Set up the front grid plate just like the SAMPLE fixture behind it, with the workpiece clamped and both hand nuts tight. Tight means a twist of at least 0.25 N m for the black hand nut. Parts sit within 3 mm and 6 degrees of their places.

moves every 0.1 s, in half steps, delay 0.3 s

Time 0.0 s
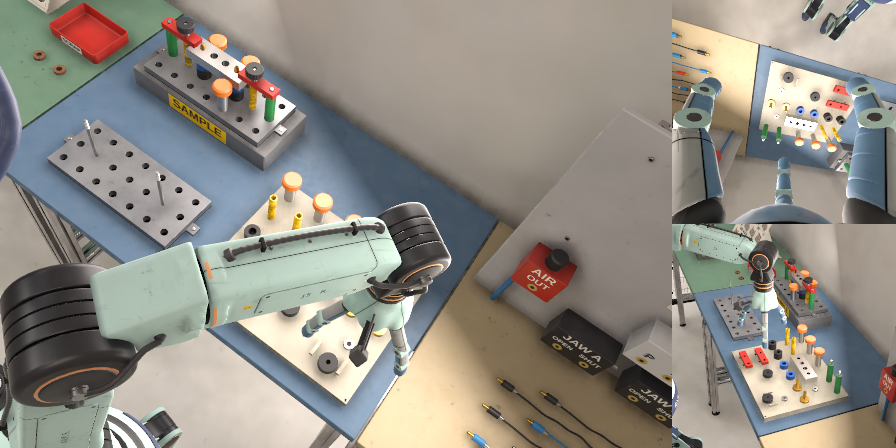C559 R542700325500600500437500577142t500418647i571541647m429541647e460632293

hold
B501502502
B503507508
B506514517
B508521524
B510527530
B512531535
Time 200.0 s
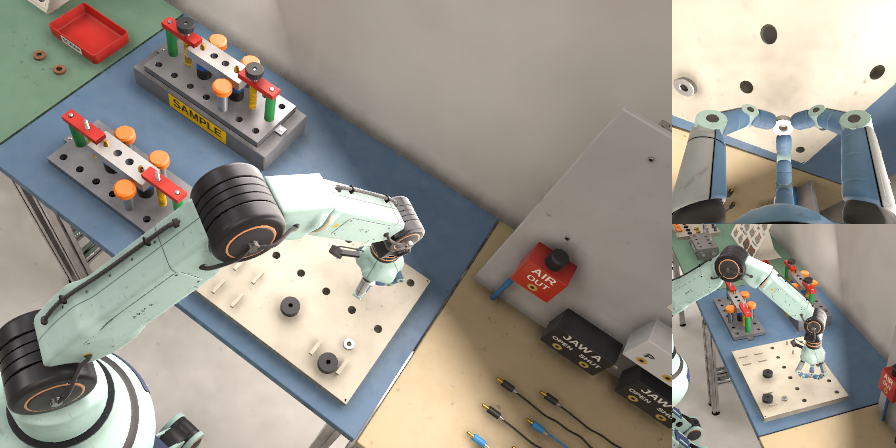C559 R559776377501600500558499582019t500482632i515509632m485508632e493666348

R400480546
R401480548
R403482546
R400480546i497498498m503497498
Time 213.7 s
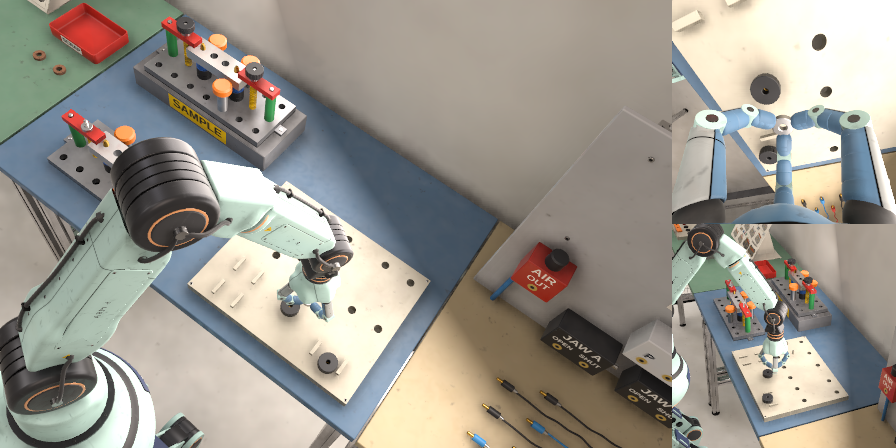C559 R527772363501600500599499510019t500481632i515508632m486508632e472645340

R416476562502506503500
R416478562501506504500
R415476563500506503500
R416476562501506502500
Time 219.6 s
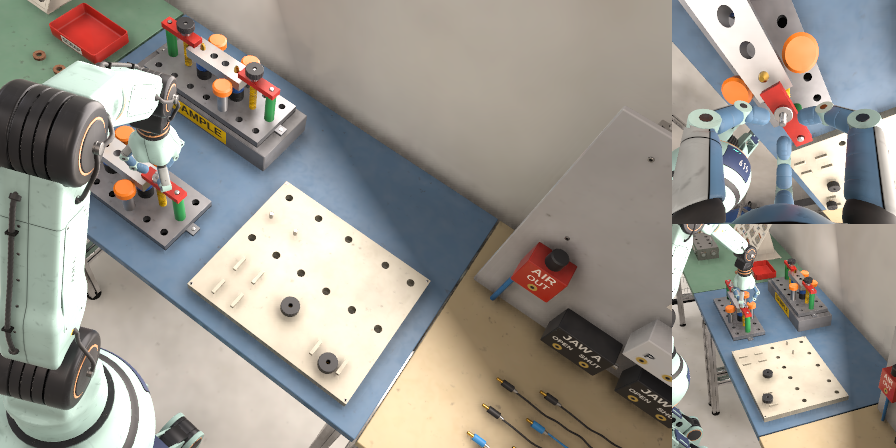C559 R448757421495600501599505491034t500474634i522513634m478512634e441639353

Rt500488498
Ri503502499
hold
R508498494500494500500t500513501i490494500m510494500
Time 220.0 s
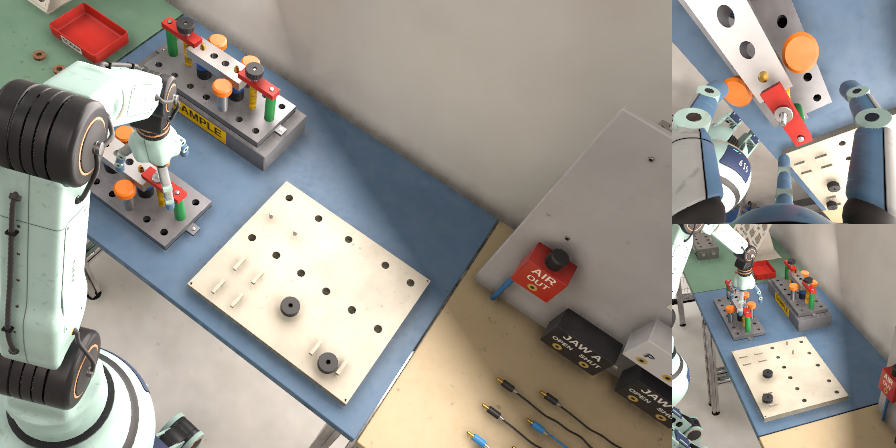C559 R448757421495600501599505491141t500421647i568539648m432539648e441639353

R522492482500486500500t500513500
R541494468499474498500t500510499i492495499m509495499
R557502455499462498500t500506499i492496499m508495499
R567508446499454498500t500505500i491495500m509495500
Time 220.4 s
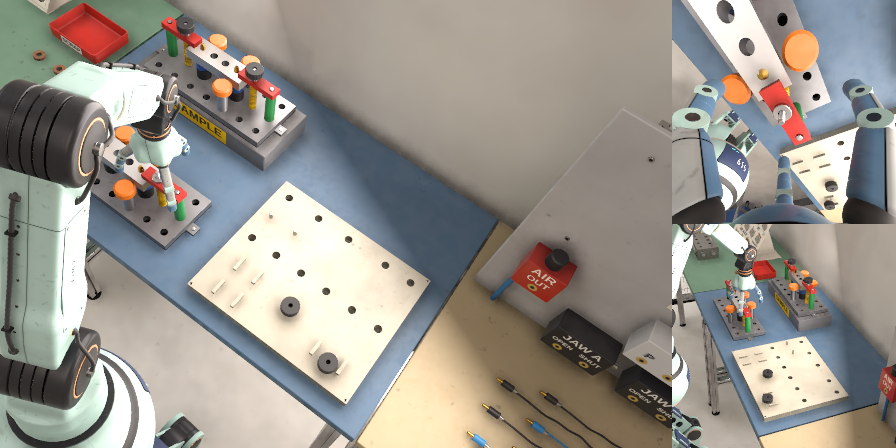C559 R450757420495600501600505494133t500426648i565537648m435538648e441639353

R572512442499452498500t500505500i490495500m510494500
R573516444500452497500t500506500i490494500m510494500
R573518444500450497500t500507500i491495500m510494500
R572518442499450498500t500508500i490494500m510494500
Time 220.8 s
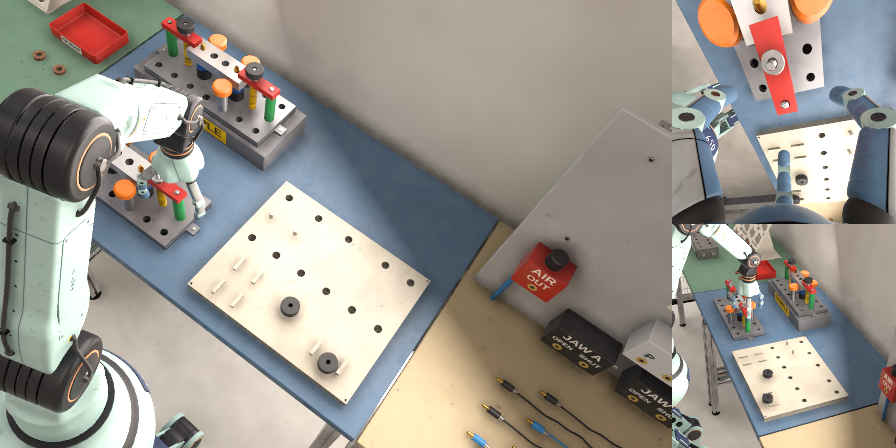C559 R462758410496600500597504523110t500435647i554531647m446531647e443637348

R573520441499450498500t500508500i490494500m510494500
R573520441500450497500t500508500i490494500m510494500
R573518444500452497500t500508500i490494500m510494500
R573518444499452496500t500510500i495497500m505498500
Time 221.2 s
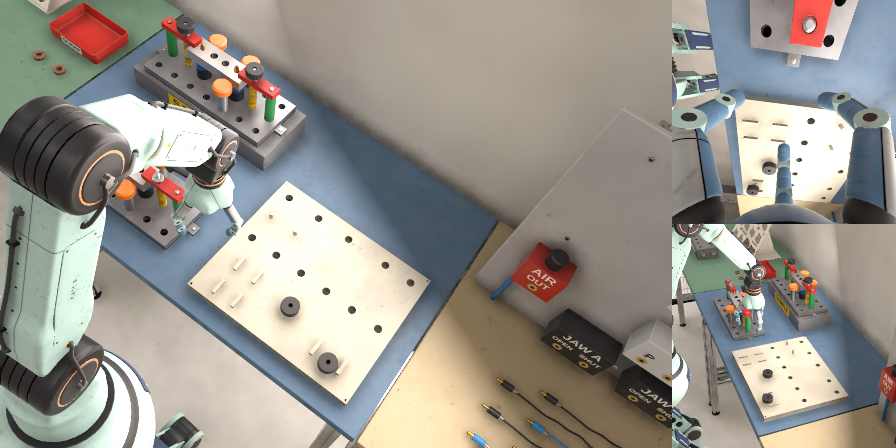C559 R478761397496600499582504557086t500444647i542524647m458524647e448637345

R573520444499450496500t500512500i495497500m505497500
R572522442500450497500t500512500
R572522442500450497500t500502500i494497499m505497499
R573520444500452497500t500504499i491495498m508495498
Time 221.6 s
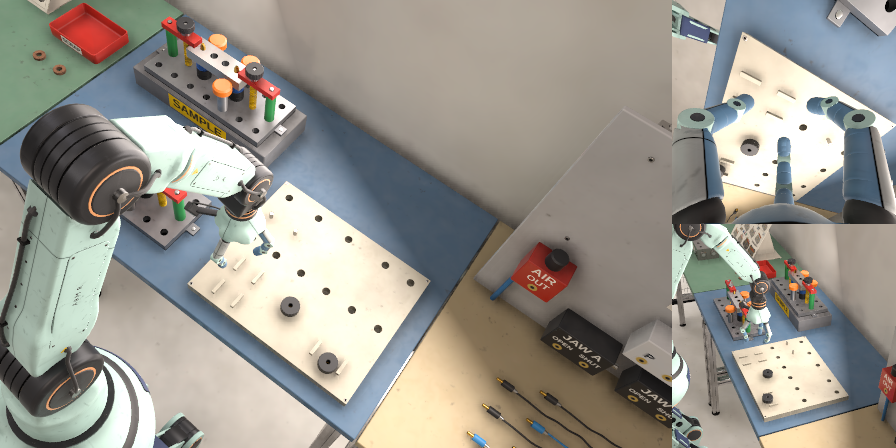C559 R494766384498600499556502583063t500456647i533519647m468519647e453638343

R571522445499452498500t500503500i500500499m500501500
R565522449499456498500m497502501
R555524456500462497500i504502501m496502501
R541522468500474497500
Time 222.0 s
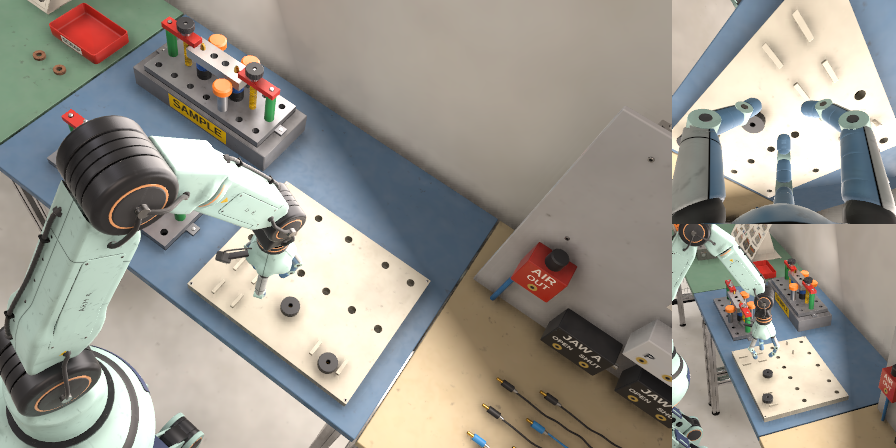C559 R510770372499600500523500597047t500464646i525515646m474515646e461640342

R523520484499486498500
R510516493499492498500
hold
R500500500500500500500
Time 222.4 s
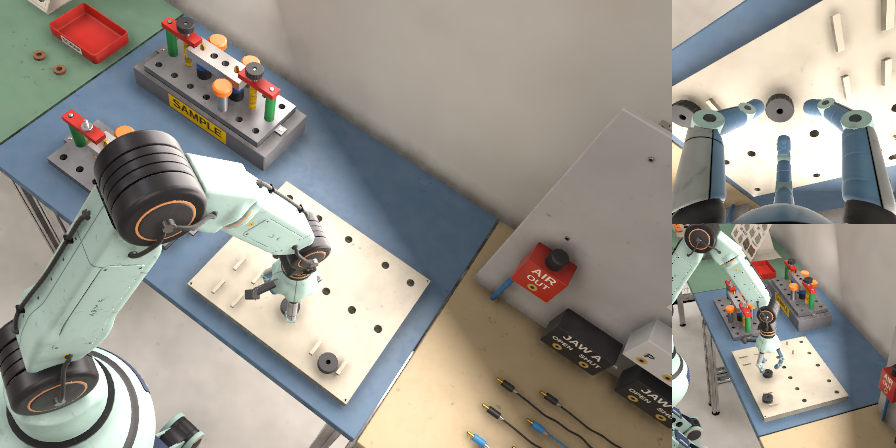C559 R520775363500600500498500600051t500466647i529517647m471517647e469644341

hold
R500500500
R500504500
R500508500
R500512500
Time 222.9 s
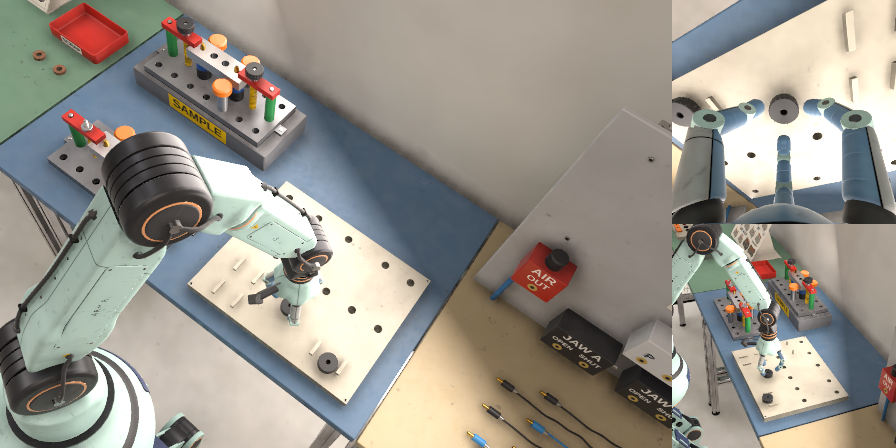C559 R521776363500600500496500600052t500466647i529517647m471517647e471645341

R500518500
R500520500
R500518500
R500512500
